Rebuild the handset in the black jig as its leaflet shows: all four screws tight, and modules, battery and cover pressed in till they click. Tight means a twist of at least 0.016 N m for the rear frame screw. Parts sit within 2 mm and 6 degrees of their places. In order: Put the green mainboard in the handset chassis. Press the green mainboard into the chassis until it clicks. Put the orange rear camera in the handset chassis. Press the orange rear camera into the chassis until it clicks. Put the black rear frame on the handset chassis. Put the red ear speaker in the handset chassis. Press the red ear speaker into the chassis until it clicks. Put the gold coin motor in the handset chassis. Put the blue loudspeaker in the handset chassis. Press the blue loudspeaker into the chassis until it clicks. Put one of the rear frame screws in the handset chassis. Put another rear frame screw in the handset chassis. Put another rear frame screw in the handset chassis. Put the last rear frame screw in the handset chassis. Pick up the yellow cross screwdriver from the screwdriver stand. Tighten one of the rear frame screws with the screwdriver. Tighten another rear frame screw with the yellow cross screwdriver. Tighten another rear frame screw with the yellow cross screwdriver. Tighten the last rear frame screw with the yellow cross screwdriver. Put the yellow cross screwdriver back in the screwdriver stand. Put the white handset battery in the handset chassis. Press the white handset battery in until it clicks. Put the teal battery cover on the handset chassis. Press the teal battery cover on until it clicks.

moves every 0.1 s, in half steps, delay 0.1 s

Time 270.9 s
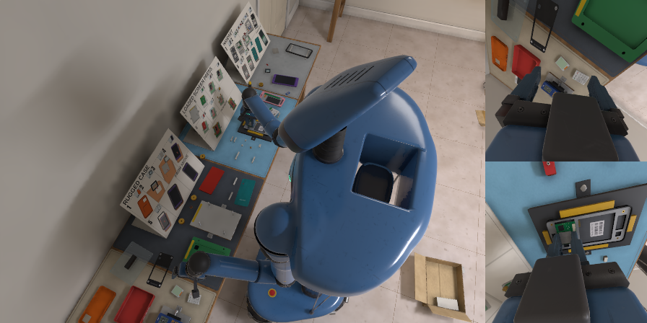C559 R492874535501600500593499463021e529807465 L425847325464593501593536497094e521821322

R499508502
R499506502502500501500
R500504500
hold
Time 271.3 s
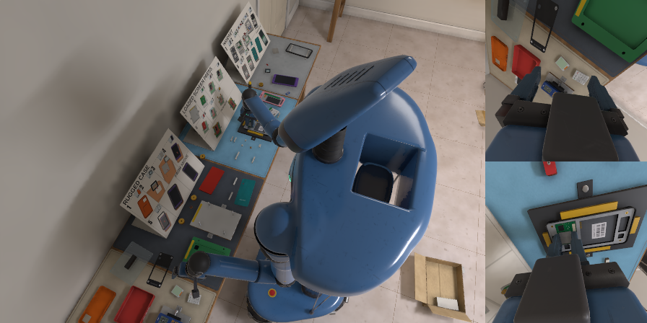C559 R491875536500600500593500463021e529807465 L425847325464593501593536497094e521821322

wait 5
R502500501
hold
R502500501
R502500501
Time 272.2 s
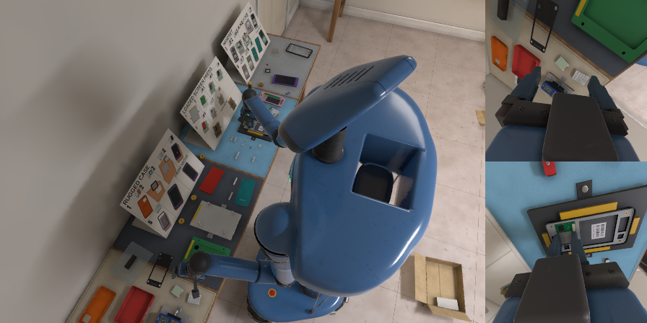C559 R492876536500600500593500463021e529807465 L425847325464593501593536497094e521821322

R502502501
hold
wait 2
R500500500500500500510
R500500500500500500504
